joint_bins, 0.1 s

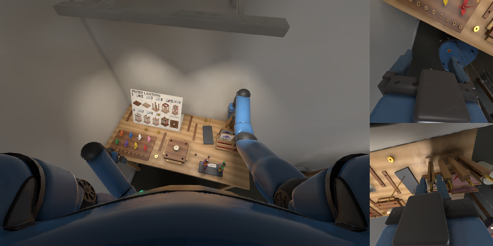R joints 13 37 57 0 -94 -1, 631 -346 174, -1 0 -100, -22 -98 1, 28. L joints 40 -13 132 0 -112 -40, 292 396 216, 9 8 -99, 0 -100 -8, 94. Torso joints 801. Base. Camera 100 0 927, 54 0 -84, 0 -100 0

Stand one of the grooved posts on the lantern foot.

128 128 128 128 128 128 75 128 128 128 128 128 128 255 128 128 128 128
